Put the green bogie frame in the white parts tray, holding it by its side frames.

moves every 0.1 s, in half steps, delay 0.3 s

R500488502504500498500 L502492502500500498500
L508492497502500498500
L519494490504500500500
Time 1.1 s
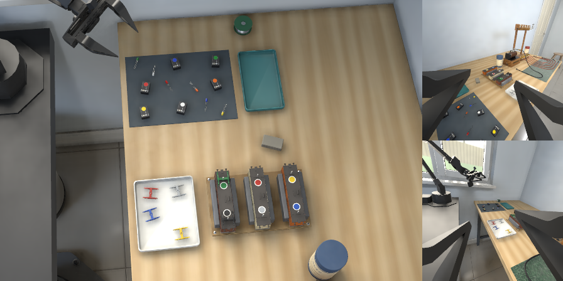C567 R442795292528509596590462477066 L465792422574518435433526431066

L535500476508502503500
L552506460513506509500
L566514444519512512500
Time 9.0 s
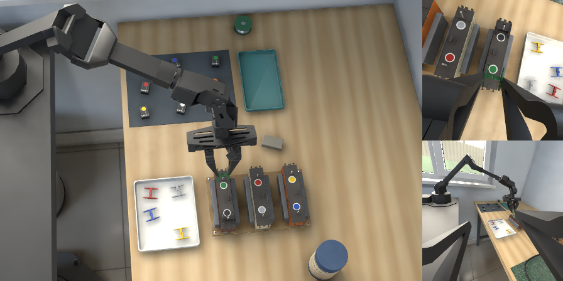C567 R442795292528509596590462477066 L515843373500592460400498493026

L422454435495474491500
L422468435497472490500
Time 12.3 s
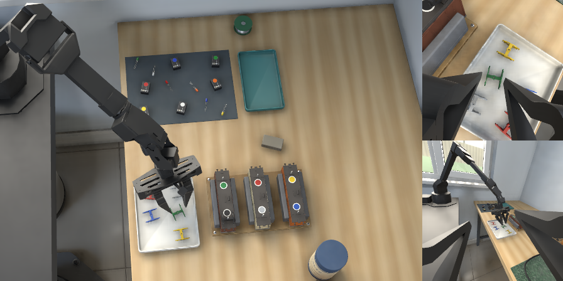C567 R442795292528509596590462477066 L490854356515591462407500464034

L490386539
L490398539497502494500
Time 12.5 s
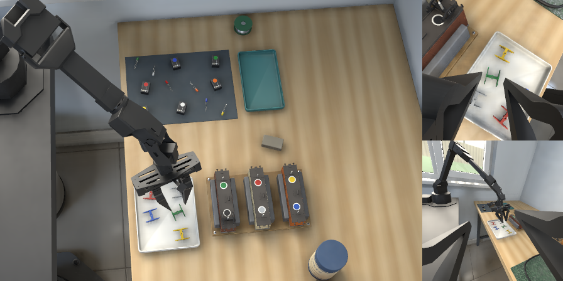C567 R442795292528509596590462477066 L489849357514591462407500464034

L494418533
L495436525
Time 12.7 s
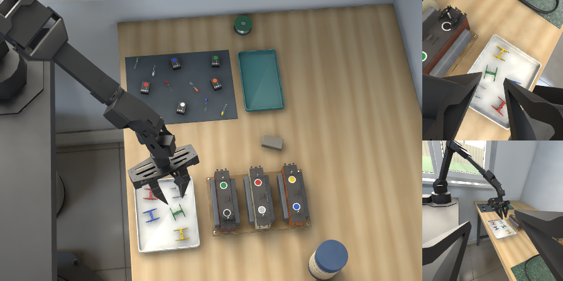C567 R442795292528509596590462477066 L488842360514591462407499464061

L498452514
hold
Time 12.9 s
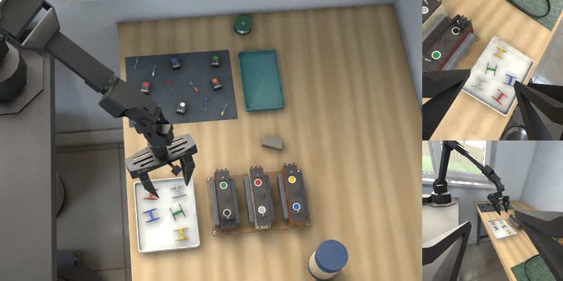C567 R442795292528509596590462477066 L487836363514591462406499465066

hold
hold
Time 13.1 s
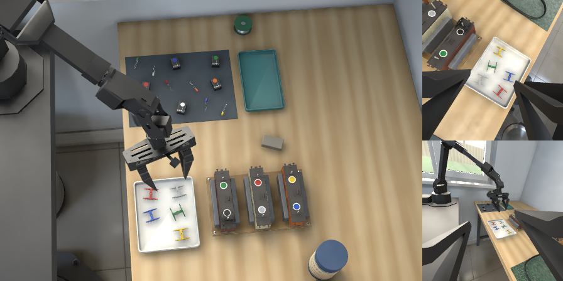C567 R442795292528509596590462477066 L486833365514591462406499465066

hold
hold
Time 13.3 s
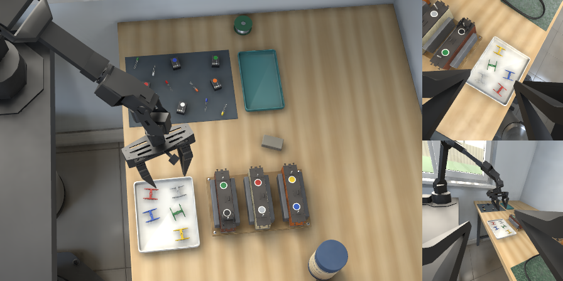C567 R442795292528509596590462477066 L486833365513591462406499465066

hold
hold
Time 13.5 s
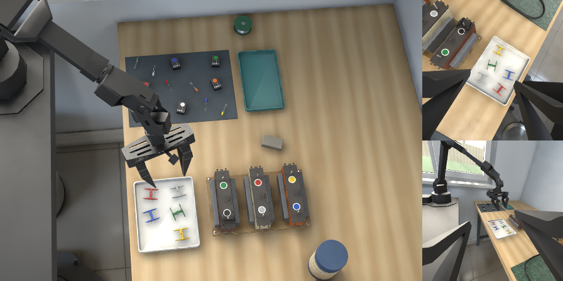C567 R442795292528509596590462477066 L486833365513591462406499465066

hold
hold
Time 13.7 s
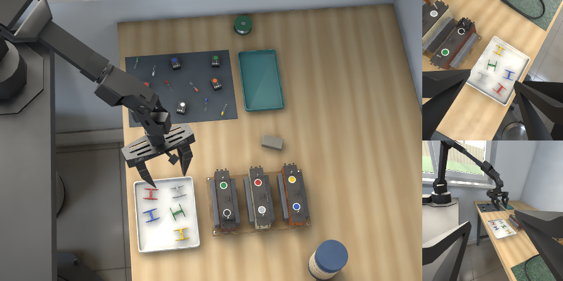C567 R442795292528509596590462477066 L486833365513591462406499465066

hold
hold
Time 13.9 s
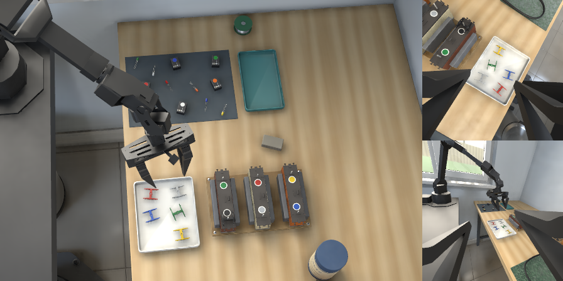C567 R442795292528509596590462477066 L486833365513591462406499465066

hold
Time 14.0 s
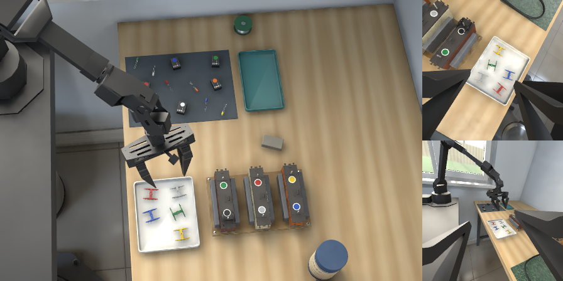C567 R442795292528509596590462477066 L486833365513591462406499465066

hold
hold
hold
hold
hold
hold
hold
hold
hold
hold
hold
hold
hold
hold
hold
hold
hold
hold
hold
hold
hold
hold
hold
hold
hold
hold
hold
hold
hold
hold
hold
hold
hold
hold
hold
hold
hold
hold
hold
hold
hold
hold
hold
L506470499
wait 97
done
